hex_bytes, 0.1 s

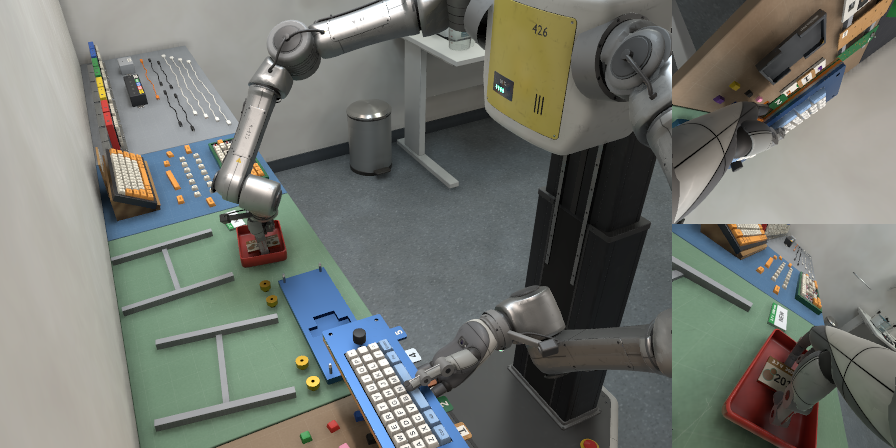R -241 846 1150, 0 100 0, -22 0 97, 26, tips 15 21 122, 17 78 123, 7 48 70, -11 45 62. L 68 670 594, -81 -50 -32, 46 -87 19, 32, tips 26 -86 117, 33 -130 124, 6 -139 131, -21 -131 126. Base. Camera 854, -4 57 82, 100 7 0

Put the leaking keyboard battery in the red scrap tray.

800800800800800800BF07FF7E48017FF8197FF800800800800800800800800800800800800D68800800800800800800800800800800800800800800800
